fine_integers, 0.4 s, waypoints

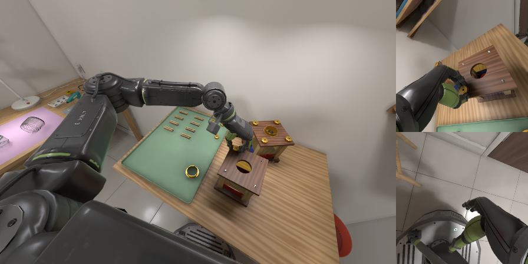R -63 -312 445, 37 52 -77, -38 -67 -64, 96, tips 15 -12 123, 21 106 124, 4 106 125, -13 107 122, -28 104 102. L 413 -17 1017, 0 0 -100, -7 100 0, 17, tips 16 -31 124, 24 -63 124, 6 -63 125, -10 -41 57, -21 -41 52. Base. Head 19 48. Camera 95 25 1424, 63 22 -74, 32 -95 0
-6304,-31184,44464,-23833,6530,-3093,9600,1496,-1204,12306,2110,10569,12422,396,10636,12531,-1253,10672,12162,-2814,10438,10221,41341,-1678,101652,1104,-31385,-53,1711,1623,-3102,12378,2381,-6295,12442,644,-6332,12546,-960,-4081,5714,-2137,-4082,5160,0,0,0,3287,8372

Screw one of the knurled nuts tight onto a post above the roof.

-6313,-31183,44481,-23839,6522,-3103,9600,1492,-1200,12307,2112,10562,12425,393,10631,12533,-1256,10666,12164,-2816,10434,10224,41356,-1605,101681,-10188,-29655,31,222,1480,-4405,11983,2281,-5795,12342,620,-5349,12151,-1013,-4316,5577,-2121,-4156,5076,4,-2,1,3281,8370
